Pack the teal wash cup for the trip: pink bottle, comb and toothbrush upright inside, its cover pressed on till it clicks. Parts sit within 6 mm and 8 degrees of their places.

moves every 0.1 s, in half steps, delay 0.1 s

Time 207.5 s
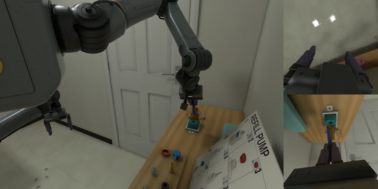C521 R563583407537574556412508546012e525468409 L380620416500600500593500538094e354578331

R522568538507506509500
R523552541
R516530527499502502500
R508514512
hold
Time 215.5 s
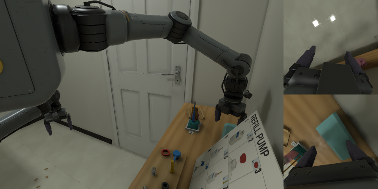C521 R599605390506599509551505414093e536494402 L380620416500600500593500538094e354578331

R517502489491464501500
R517502494490466503500
R516502491492468504500
R515500493495468502500
R511500493495476502500
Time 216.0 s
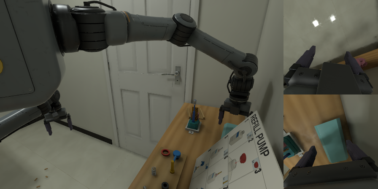C521 R604606387501600502578500437093e539497396 L380620416500600500593500538094e354578331

R506500496497486501500
R503502499497494501500
hold
R500500500
hold
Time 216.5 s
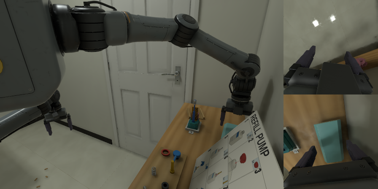C521 R605606386500600500582500443093e540498395 L380620416500600500593500538094e354578331

R500502500
R500512500
R500524500502502501500
R500540500
R503550499
R500548500
